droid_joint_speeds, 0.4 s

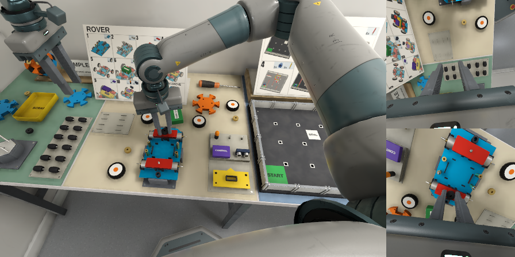R joints 98 20 -107 113 -89 74 -83, 509 -26 83, 0 0 -100, 8 100 0, 23. L joints 110 37 -104 95 -75 87 -54, 633 210 236, 1 0 -100, -94 34 0, 41. Torso joints 656. Base. Camera 127 -19 588, 57 -17 -80, -27 -96 0

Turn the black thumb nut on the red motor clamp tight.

[0.01, 0.00, -0.01, 0.01, 0.00, -0.01, 2.09, 0.86, 0.00, 0.00, 0.00, 0.00, 0.00, 0.00, 0.00, 0.68, 0.000, 0.000, 0.000, 0.000]
